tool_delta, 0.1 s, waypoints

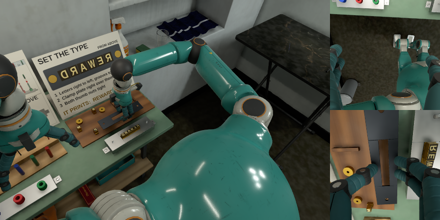R -102 709 574, -6 100 8, 65 10 -76, 25, tips 0 -20 146, 12 22 147, -12 22 147. L -217 459 228, 0 100 0, 76 0 65, 126, tips 0 75 145, 12 -74 147, -12 -74 147. Base. Camera 1540, 8 76 64, 99 -10 0

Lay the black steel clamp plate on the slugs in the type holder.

R494539494479500500485t500522490i500481494m500482494 L500500500 B500500500
